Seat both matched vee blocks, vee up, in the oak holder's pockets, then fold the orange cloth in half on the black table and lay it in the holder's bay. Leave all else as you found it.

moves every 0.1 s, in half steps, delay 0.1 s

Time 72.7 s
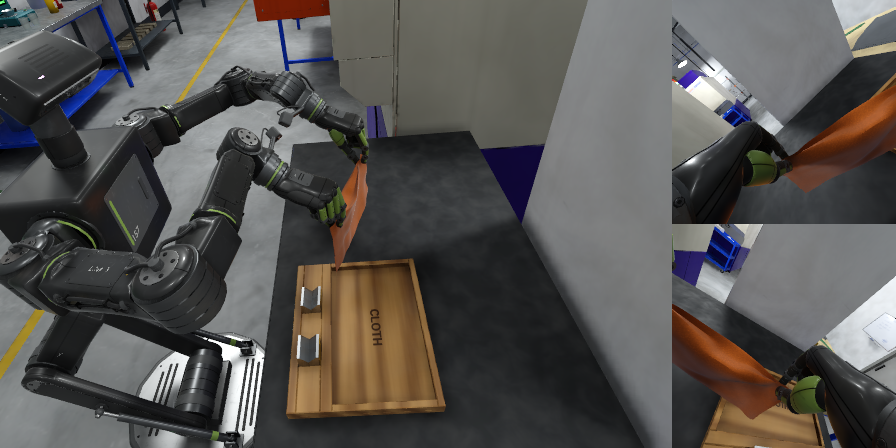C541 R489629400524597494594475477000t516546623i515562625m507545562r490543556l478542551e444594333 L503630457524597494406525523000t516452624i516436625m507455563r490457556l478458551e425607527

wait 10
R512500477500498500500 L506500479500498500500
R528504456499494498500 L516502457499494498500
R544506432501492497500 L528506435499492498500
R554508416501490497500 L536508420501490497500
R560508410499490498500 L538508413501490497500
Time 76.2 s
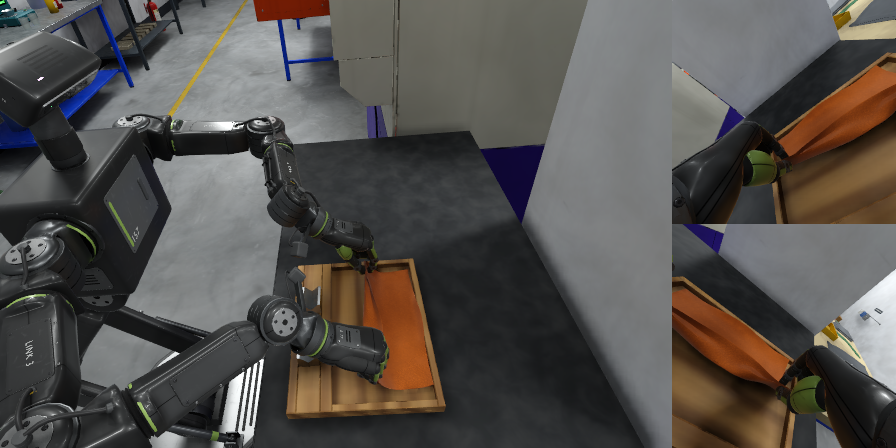C541 R501664341514599500599486502000t516546623i515562625m507545562r490543556l478542551e412613292 L501664400514599501401514498000t516452624i516436625m507455563r490457556l478458551e448618474

R475530501500500515500 L475530501498500515500
R486528502498500515500 L486526502500500515500
R490524503498500515500e513496507 L490524503500500515500
R494512502 L494514500
L494506502
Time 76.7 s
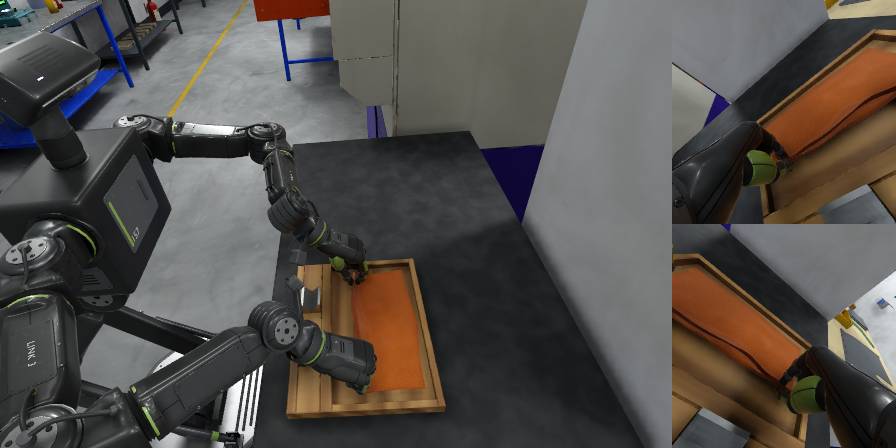C541 R496671341501600500600499502000t516546623i515562625m507545562r490543556l478542551e412614292 L495671400501600500400501498000t516452624i516436625m507455563r490457556l478458551e448622474

R496504501
hold
R496504501t500507498
R494504500t500497500i501500499m500500502r500499502l500499501 L494504502t500503500i500502499m500500502r500501502l500501501
R492500500t499477503i500513501m500499507r500499504l501499503 L492502500t499524502i499489501m500503505r500501503l501502505
R492494500499500504500t499464502i499522501m499499510r500497507l501498507 L492496502500500506500t500532501i499480501m500501507r500502508l501503506
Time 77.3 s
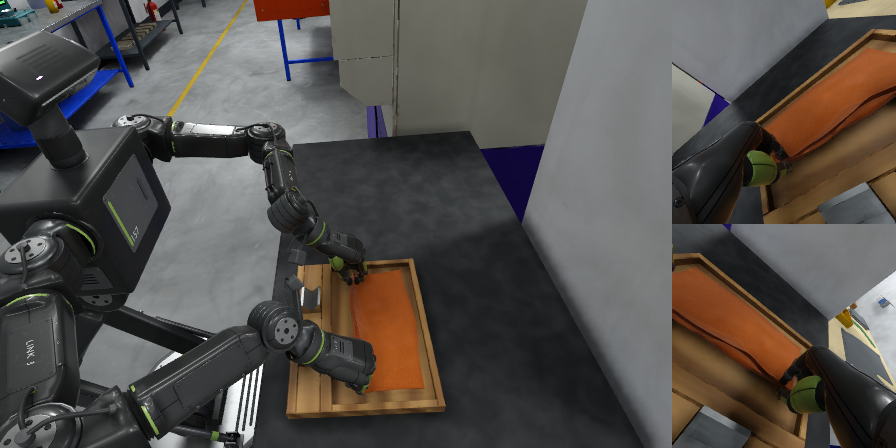C541 R496671341501600500600499502000t516545623i516563624m507545563r490542557l478541552e412614292 L495671400501600500400501498000t516454624i516436624m507455564r490457557l478459551e448622474

R494486502500500508500t499467501i499523501m499499508r500498507l501498506 L494488502500502508500t500537500i500478501m499501509r500501505l500501505
R501480502499500511500t500479498i500518499m500500506r500499505 L499480503501500510500t500527498i500482500l500500502
R501476502499500511500t500488499i500507499l500500502 L501474502499500511500t500512498i501492499r500500502l500500502
R495480504500500506500t500490499i500499500m500500501r500500502l500500502 L494480500t499509499i500499500m500500501
R490486501l500500501 L490488501501500502500i500503500r500500502
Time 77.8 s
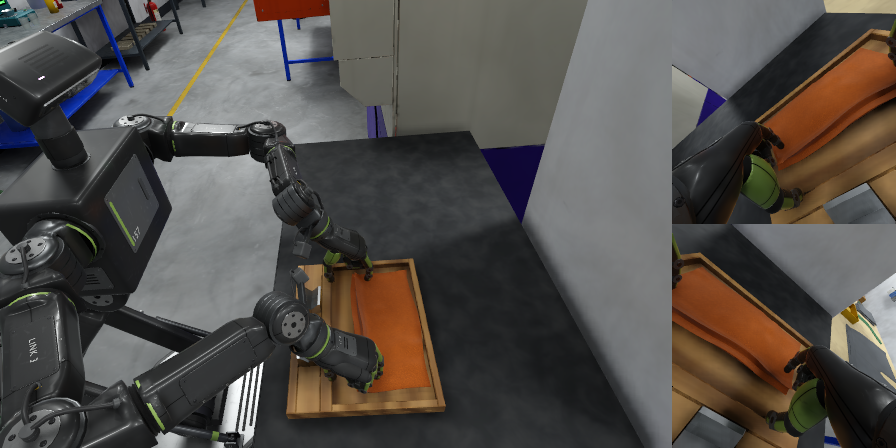C541 R495668341493600500600507501042t515509624i515589625m507544574r490540565l479539559e413612293 L494668400493600500400493498043t515492624i515411625m506457574r490459563l478461558e448621473

R492492500t500499500 L490494501501500502500t500499500r500500502l501500502
R494496500t500502500 L492498500t500498501
R492498502 L492498502r500501501
R490498503 L492498502
R490498503 L490498503
